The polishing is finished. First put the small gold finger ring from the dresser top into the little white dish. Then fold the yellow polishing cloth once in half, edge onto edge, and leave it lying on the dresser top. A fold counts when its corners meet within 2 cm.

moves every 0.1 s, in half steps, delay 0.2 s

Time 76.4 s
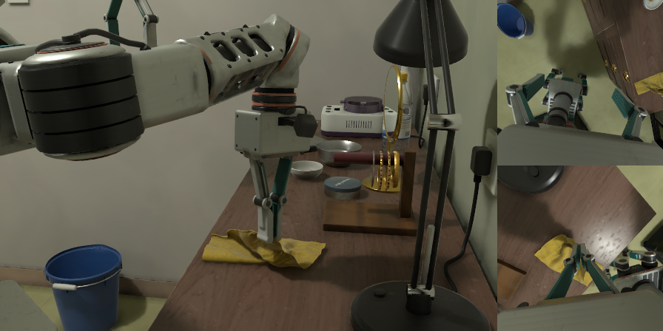C517 R504581431496599487423488438002e460523369 L435523537500600500566500424144e365473581

R514492516490484501500e529528534
R513490519490484501500e526508531
R514490516490484501500e526492531
R517492519485480501500e530486538
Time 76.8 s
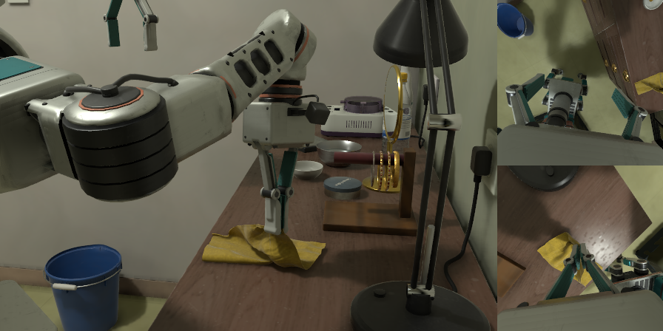C517 R507579433496598480429484431002e466533375 L435523537500600500566500424144e365473581

R522494526484476501500e535484545
R525494529481472500500e537484553
R531498534478466499500e536482555
R537504540474458498500e540480567
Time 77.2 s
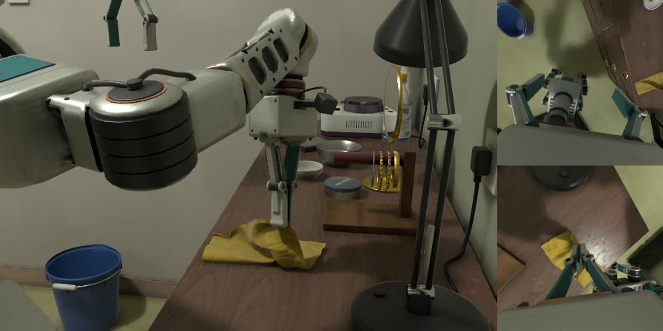C517 R510578436498596473437478425002e471532381 L435523537500600500566500425144e365473581

R542514547470450498500e540484573
R542526549467446497500e538494574
R540538548468448494500e532504569
R535548541468452492500e526512563
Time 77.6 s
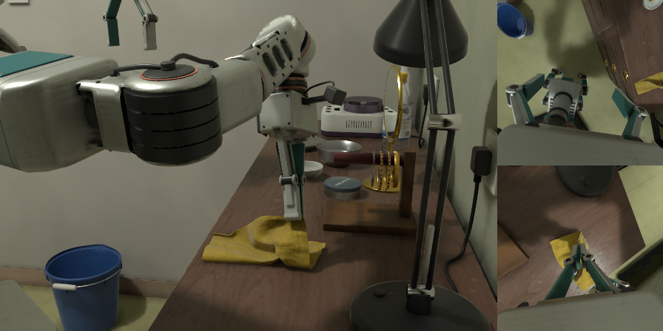C517 R515578442506592460455467417002e478529392 L435523537500600500566500424144e364473581

R529550534471462491500e521516556
R522546526477474493500e516516545
R512534517485486494500e510512530
R508518510
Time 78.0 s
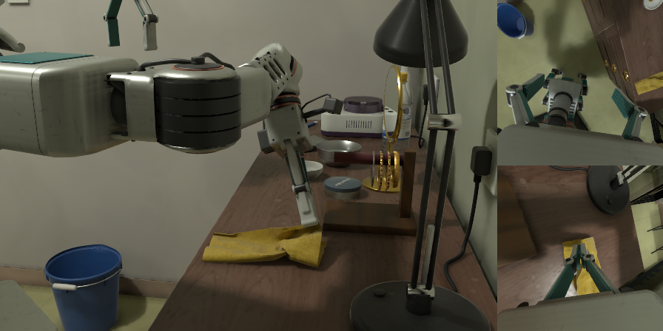C517 R522585449521582447476452415002e483530403 L435523537500600500566500424144e364473581

hold
hold
hold
hold
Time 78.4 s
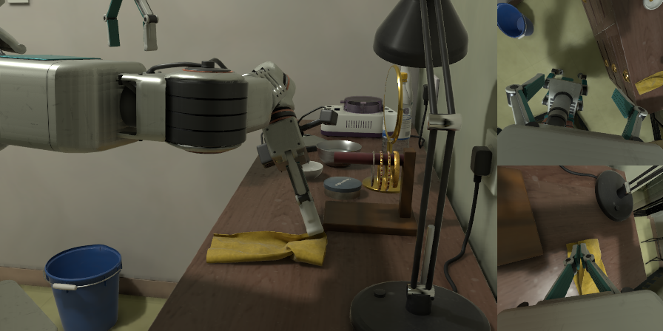C517 R523589452527578444480447417002e484531407 L435523537500600500566500424144e365473581

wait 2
R506506500
R511512502
R516518503e503508509
R518518504500498500512e503506509
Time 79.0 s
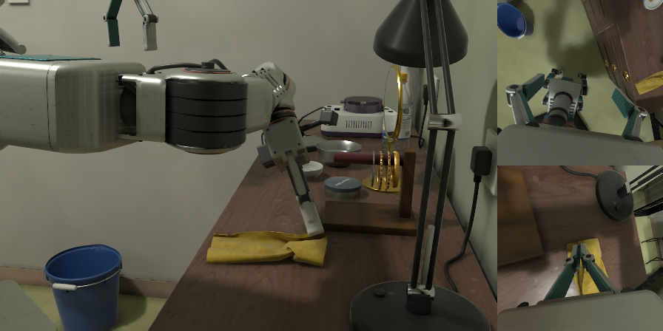C517 R524590452526578444480447417002e484531407 L435523537500600500566500425144e365473581

hold
hold
R502502499
hold
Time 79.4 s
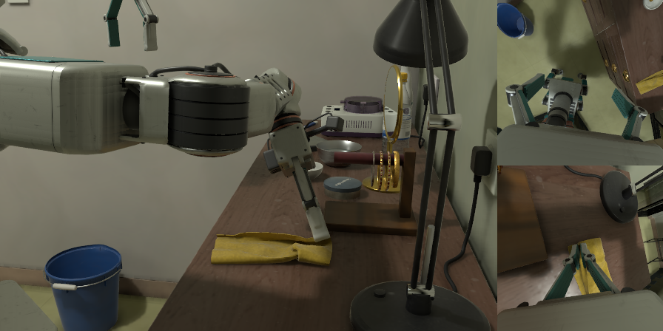C517 R526592452527578444481447417012e484533409 L435523537500600500566500424144e365473581

hold
R498492505
R495480510500500500507
R488458519505500502500e503454508
R481438524512502504525e497434499
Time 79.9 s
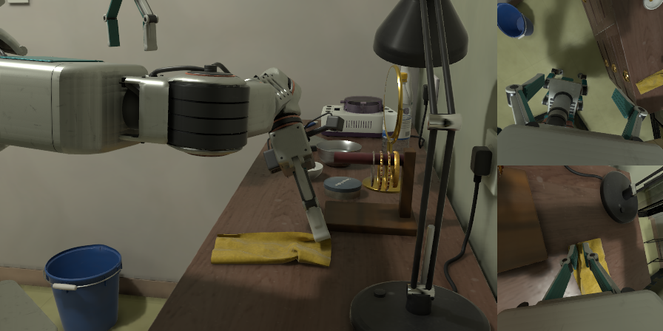C517 R526592453527578444481447417015e484532409 L435523537500600500566500425144e365473581

R470424519527502512500e487430469
R464420512540502518518e477446438
R461428505548502522500
R465436504547502520507
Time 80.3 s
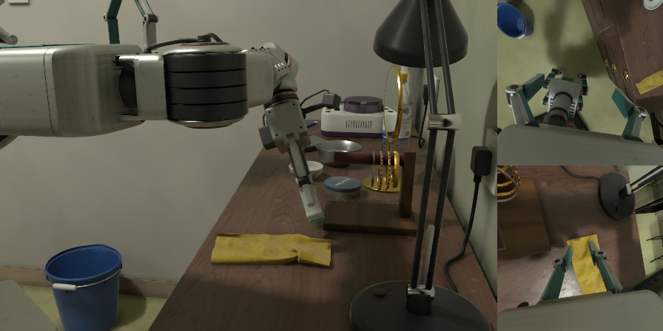C517 R523582456524584451482454413044e484524408 L435523537500600500566500424144e364473581

R473448501537500517500
R481462500525500512500
R489480499
R496492501506500504500
